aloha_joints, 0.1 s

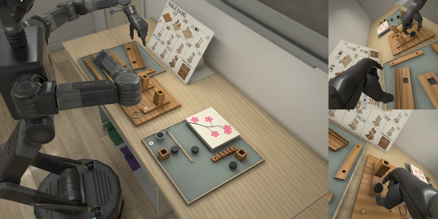R joints 88 7 -102 110 47 -91 110, 397 60 932, 0 0 -100, 100 -4 0, 25, tips 15 18 124, 15 74 125, 6 43 74, -10 40 66, -21 39 59. L joints 68 62 -56 83 103 -74 -44, 505 343 1013, 0 0 -100, -50 87 0, 56, tips 15 2 124, 15 -95 125, 6 -44 74, -10 -40 66, -22 -39 60. Torso joints 328. Base. Camera 237 -1059 1887, 20 68 -70, 96 -28 0
[1.181, 1.085, -0.973, 1.454, 1.800, -1.300, -0.776, 0.59, 0.015, 0.002, 0.124, 0.015, -0.095, 0.125, 0.006, -0.044, 0.074, -0.010, -0.040, 0.066, -0.022, -0.039, 0.060, 1.540, 0.126, -1.786, 1.923, 0.829, -1.589, 1.914, 0.26, 0.015, 0.018, 0.124, 0.015, 0.074, 0.125, 0.006, 0.043, 0.074, -0.010, 0.040, 0.066, -0.021, 0.039, 0.059, 0.328, 0.000, 0.000, 0.000]

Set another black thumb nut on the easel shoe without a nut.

[1.181, 1.085, -0.973, 1.454, 1.799, -1.300, -0.775, 0.58, 0.016, 0.002, 0.124, 0.015, -0.096, 0.125, 0.006, -0.044, 0.075, -0.010, -0.040, 0.067, -0.020, -0.039, 0.060, 1.554, 0.208, -1.773, 2.019, 0.840, -1.630, 1.941, 0.26, 0.015, 0.018, 0.124, 0.015, 0.075, 0.125, 0.006, 0.043, 0.074, -0.010, 0.040, 0.066, -0.022, 0.039, 0.059, 0.328, 0.000, 0.000, 0.000]
